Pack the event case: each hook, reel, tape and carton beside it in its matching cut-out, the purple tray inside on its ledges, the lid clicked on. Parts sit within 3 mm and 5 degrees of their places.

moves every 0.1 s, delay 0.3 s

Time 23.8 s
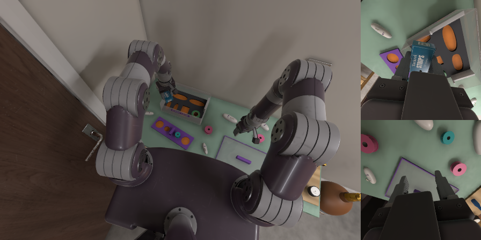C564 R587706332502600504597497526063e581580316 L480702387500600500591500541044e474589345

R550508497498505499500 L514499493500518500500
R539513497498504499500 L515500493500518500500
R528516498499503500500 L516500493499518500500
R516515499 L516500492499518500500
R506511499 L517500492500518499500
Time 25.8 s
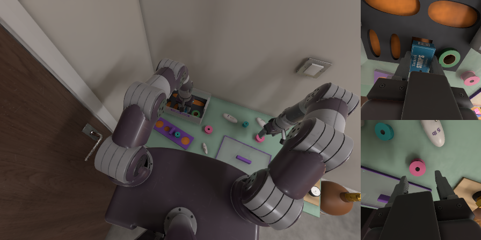C564 R618714331500600500599500516063e600593309 L505722377500600500593500463044e491605343

hold
L498499500
R498499500
L498500500
hold
L499499499
hold
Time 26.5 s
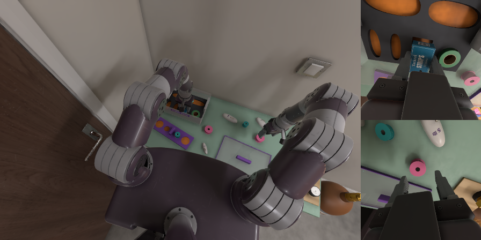C564 R618715332500600500599500516063e600593309 L504722378500600500593500463044e491606343

R498501499 L499500499
R496506499 L498502499
R495514499 L498505499
R494522500 L499508499
R495526500 L499509499
R497524499 L499507499
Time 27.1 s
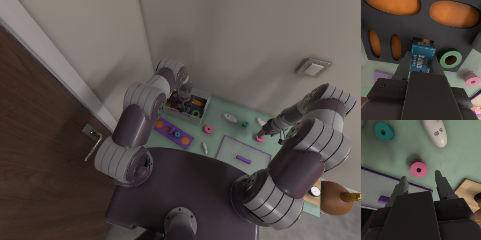C564 R617718331499600500599501516063e600596310 L504724378500600500593500463044e491607344

R498517499 L499505499
R499510499 L499506499501499500500
R500505500
hold
hold
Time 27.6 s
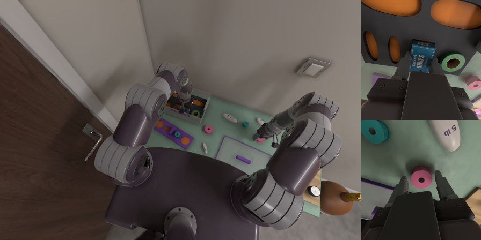C564 R615729332499600500599501516063e600607311 L504727378500600499593500463045e491610344

hold
hold
hold
R499499499500501499460 L499499498499500500511
R499499499500501499460
R498499499500500500460 L499499499500500500500
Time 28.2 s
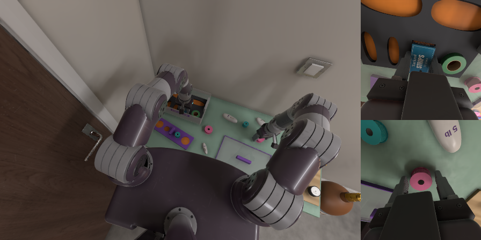C564 R616730331500600500599500516063e600607310 L504728378500600500593500464044e491611343

R499499499500499500490
R499497500500500500490 L499498500
R499492500500500500490 L499492500
R499484499 L499483499
R499471499 L499470499
